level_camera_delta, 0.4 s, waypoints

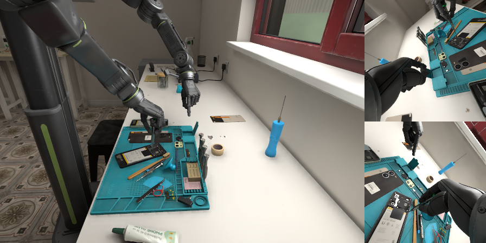R -87 325 572, -1 100 -2, 96 2 27, 3, tips 12 31 104, 20 45 106, 5 47 105, -8 35 52, -18 34 47. L 26 338 781, -6 100 -1, -38 -1 92, 0, tips 28 -65 79, 24 -89 104, 5 -33 54, -8 -32 49, -18 -31 46. Base. Camera 1180, 1 45 89, 100 -2 0

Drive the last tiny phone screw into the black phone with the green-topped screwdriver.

R499500499500432500497t501503499i500498499m500499500r500500500l500500500 L500500500500500500500t500500500i500497498m500500500r500500500l500500500 B500500500
